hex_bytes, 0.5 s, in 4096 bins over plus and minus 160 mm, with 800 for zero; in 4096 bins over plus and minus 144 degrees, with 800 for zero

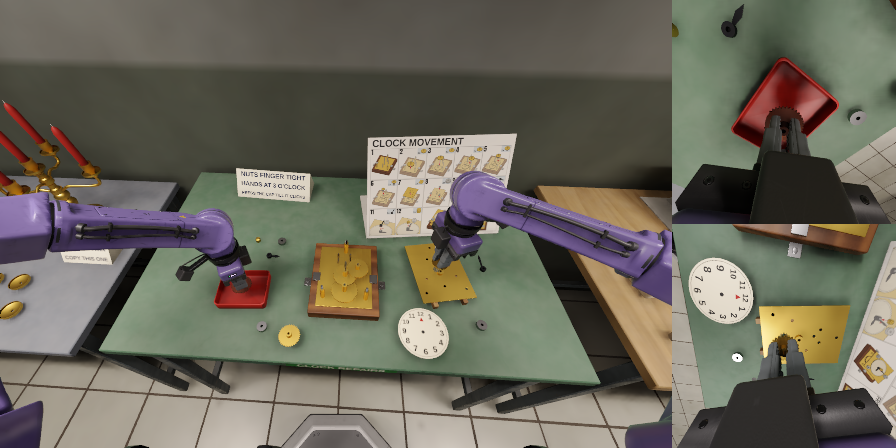R 249 549 351, 0 100 0, -28 0 96, 11. L -245 635 340, 0 100 0, 45 0 -90, 12. Base. Head 0 50. Camera 696, 0 77 64, 100 0 0

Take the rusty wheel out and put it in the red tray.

800800800800800800FFF7FF7FE853800800800FF2800800800800800
